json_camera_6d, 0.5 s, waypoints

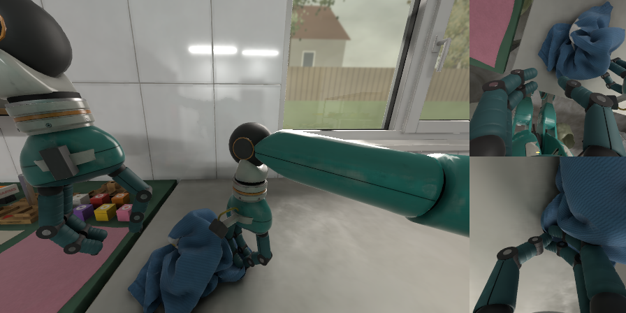R 23 208 314, -1 97 26, -75 -18 64, 0, tips 0 -3 142, 12 9 144, -12 1 142. L -172 106 226, 14 93 34, 90 -26 36, 30, tips 0 24 145, 12 -23 146, -12 -23 147. Base. Head 0 15. Camera 1082, 0 -97 -26
{"right": {"position": [0.023, 0.208, 0.314], "rotation": [-0.661, 0.186, -0.727, -0.751, -0.181, 0.635], "gripper": 0.000, "thumb": [0.000, -0.003, 0.142], "index": [0.012, 0.009, 0.144], "middle": [-0.012, 0.001, 0.142]}, "left": {"position": [-0.172, 0.106, 0.226], "rotation": [-0.419, -0.254, 0.872, 0.898, -0.262, 0.355], "gripper": 0.030, "thumb": [0.000, 0.024, 0.145], "index": [0.012, -0.023, 0.146], "middle": [-0.012, -0.023, 0.147]}, "base": [0.000, 0.000, 0.000], "head": [0.000, 0.262]}

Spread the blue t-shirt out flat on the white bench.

{"right": {"position": [0.035, 0.178, 0.305], "rotation": [-0.660, 0.185, -0.728, -0.749, -0.230, 0.621], "gripper": 0.000, "thumb": [0.000, 0.013, 0.132], "index": [0.012, -0.008, 0.137], "middle": [-0.012, -0.008, 0.138]}, "left": {"position": [-0.172, 0.106, 0.226], "rotation": [-0.419, -0.254, 0.872, 0.898, -0.262, 0.355], "gripper": 0.030, "thumb": [0.000, 0.025, 0.145], "index": [0.012, -0.024, 0.147], "middle": [-0.012, -0.023, 0.147]}, "base": [0.000, 0.000, 0.000], "head": [0.002, 0.262]}
